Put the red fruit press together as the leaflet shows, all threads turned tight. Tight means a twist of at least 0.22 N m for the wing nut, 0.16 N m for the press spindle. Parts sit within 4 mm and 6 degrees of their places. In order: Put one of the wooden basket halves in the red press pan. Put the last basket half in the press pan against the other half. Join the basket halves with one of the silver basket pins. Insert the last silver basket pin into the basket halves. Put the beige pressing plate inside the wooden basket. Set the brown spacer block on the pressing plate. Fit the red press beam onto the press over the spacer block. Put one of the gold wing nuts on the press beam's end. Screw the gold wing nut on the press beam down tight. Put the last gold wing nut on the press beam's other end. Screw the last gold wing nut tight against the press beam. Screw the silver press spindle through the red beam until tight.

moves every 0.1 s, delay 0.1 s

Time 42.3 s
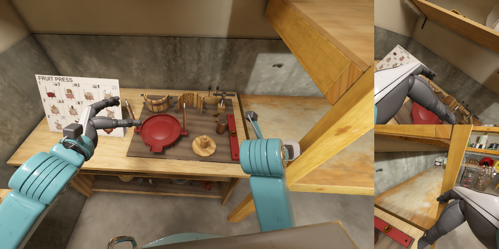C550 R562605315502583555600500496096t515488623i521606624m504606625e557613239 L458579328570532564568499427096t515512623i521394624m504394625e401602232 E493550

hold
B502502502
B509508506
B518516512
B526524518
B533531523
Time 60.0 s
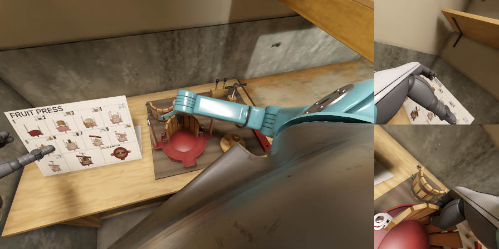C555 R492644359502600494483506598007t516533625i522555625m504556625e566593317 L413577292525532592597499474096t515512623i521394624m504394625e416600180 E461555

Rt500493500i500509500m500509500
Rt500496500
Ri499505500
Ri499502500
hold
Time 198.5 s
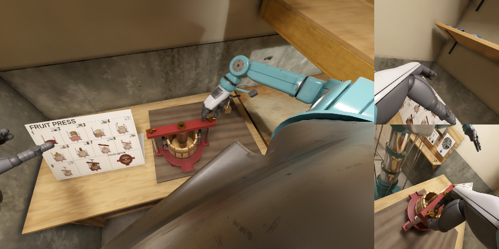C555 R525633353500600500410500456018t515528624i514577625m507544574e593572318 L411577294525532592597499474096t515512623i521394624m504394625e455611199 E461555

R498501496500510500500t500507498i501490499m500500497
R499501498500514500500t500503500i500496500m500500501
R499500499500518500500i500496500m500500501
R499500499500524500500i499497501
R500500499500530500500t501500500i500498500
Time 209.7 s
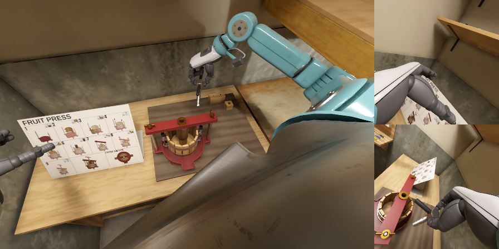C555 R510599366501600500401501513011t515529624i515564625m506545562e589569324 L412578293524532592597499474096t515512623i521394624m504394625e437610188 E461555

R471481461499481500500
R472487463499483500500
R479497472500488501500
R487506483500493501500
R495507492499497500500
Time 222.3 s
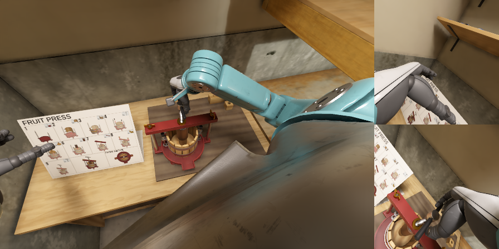C555 R495603344500600500456500590038t511511624i516583626m506544574e570588320 L412577293525532592597499474096t515512623i521394624m504394625e437610188 E461555

Rt505511500i500489499
Rm500500497
Rm500500497
R500500500500499500500t506507500i499496500m500500499
R500500500500495500500t506501500i499501500m500500502
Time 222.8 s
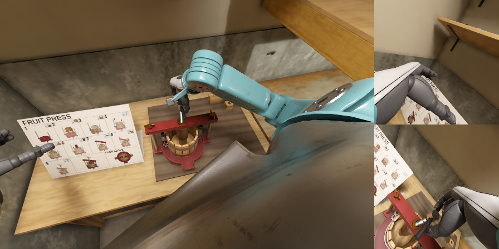C555 R495602344500600500455500590032t510514624i517577625m506544570e571588320 L412577293525532592597499474096t515512623i521394624m504394625e437610188 E461555

R500500500500490500500t505496500i498506500m500500504
R500499500500486500500t505495500i499507500m500500504
R500499500500483500500t504495500i499506500
R500499500500482500500i500502500
R500499501500486500500t501499500
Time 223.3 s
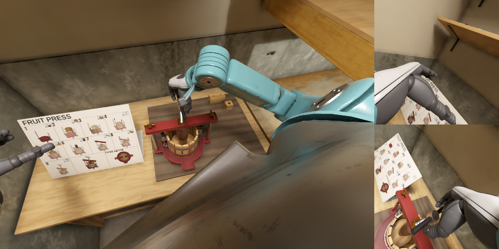C555 R495602344500600500435500576039t515510624i515584625m506544574e576585321 L412577293525532592597499474096t515512623i521394624m504394625e437609188 E461555

R500498501500490500500t500500501
R500493500t499501500
R500485500500498500500t499499500i500501500
R503473503501499500500t500495500i500505500
R509463507503500500500t500495500
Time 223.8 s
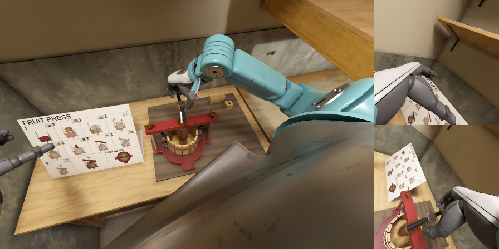C555 R495597344500600500426500567040t515509624i515585625m506544574e579581323 L412577293525532592597499474096t515512623i521394624m504394625e437610188 E461555

R520471517505500501500
R531487527507500502500
R538499533507500502500e541487476
R539503535507500502500e532498471
R538505534507501501500e523506471
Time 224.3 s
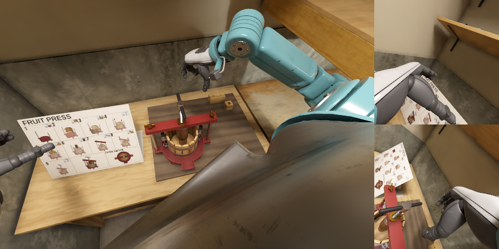C555 R509588357497599511426491566047t515505624i515589625m506544574e591572321 L412577293525532592597499474096t515512623i521394624m504394625e437610188 E461555

R537505533507501501500
R529503526505500500500
R520501518503500500500
R510500509502501500500
R504500503
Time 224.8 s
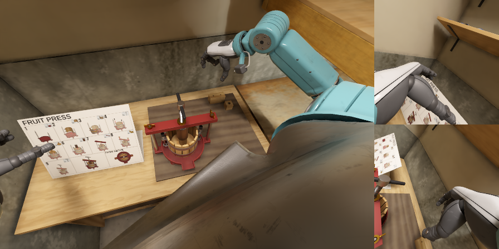C555 R524590371496598519426484565047t515505624i515589625m506544574e598575309 L412577293525532591597499474096t515512623i521394624m504394625e437610188 E461555

hold
hold
hold
hold
hold
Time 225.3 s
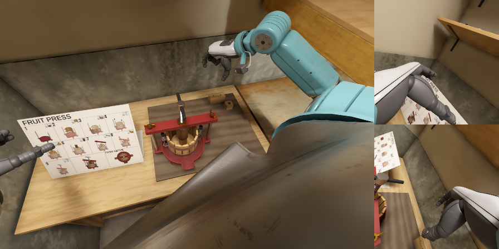C555 R524589371496598520427483566047t515505624i515589625m506544574e599575308 L412577293525532592597499474096t515512623i521394624m504394625e437610188 E461555

hold
hold
hold
hold
hold
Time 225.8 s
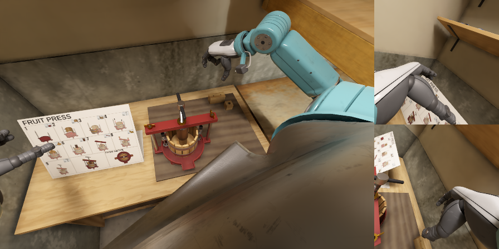C555 R524589371496598520427483566047t515505624i515589625m506544574e599575308 L412577293525532592597499474096t515512623i521394624m504394625e437610188 E461555

done
